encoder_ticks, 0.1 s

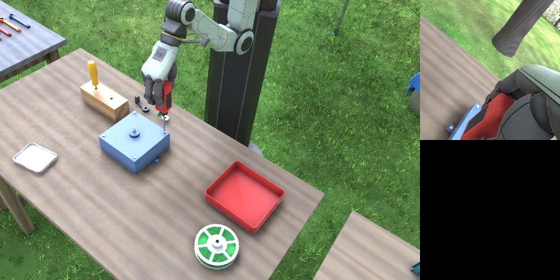R joints 33 -5 136 10 -95 -10, 445 -173 241, 2 2 -100, 95 -32 2, 35, tips 19 28 148, 31 82 150, 9 83 149, -14 52 68. Torso joints 783. Camera 1288 113 1021, -67 -10 -74, -22 97 7
2425,1994,3601,2159,968,1937,35,19,28,148,31,82,150,9,83,149,-14,52,68,783

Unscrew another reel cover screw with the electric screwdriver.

2426,1989,3592,2159,978,1935,20,24,71,132,28,61,143,8,62,141,-14,52,68,782
